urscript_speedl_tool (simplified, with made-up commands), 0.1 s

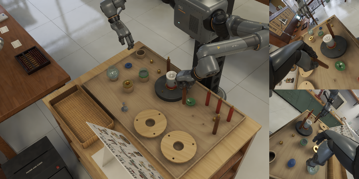R -134 945 1167, -1 100 0, 59 1 -81, 71, tips 16 3 123, 28 90 125, 6 90 124, -13 40 67. L 155 979 845, 0 100 -1, 85 -1 -52, 11, tips 16 -32 123, 25 -60 125, 6 -59 124, -14 -43 56. Base. Camera 1173, -7 75 65, 100 9 0

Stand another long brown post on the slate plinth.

right: speedl(in_tool([0.000, 0.000, 0.000, 0.00, 0.00, 0.00]), a=5)
right: rq_move(67)
right: set_thumb([0.000, 0.000, 0.000])
right: set_index([0.000, 0.000, 0.000])
right: set_middle([0.000, 0.000, 0.000])
right: set_ring([0.000, 0.000, 0.000])
left: speedl(in_tool([0.062, -0.226, 0.002, 0.00, 0.04, -0.31]), a=5)
left: rq_move(255)
left: set_thumb([0.000, 0.000, 0.000])
left: set_index([0.000, 0.000, 0.000])
left: set_middle([0.000, 0.000, 0.000])
left: set_ring([0.000, 0.000, 0.000])
set_base([0.000, 0.000, 0.00])
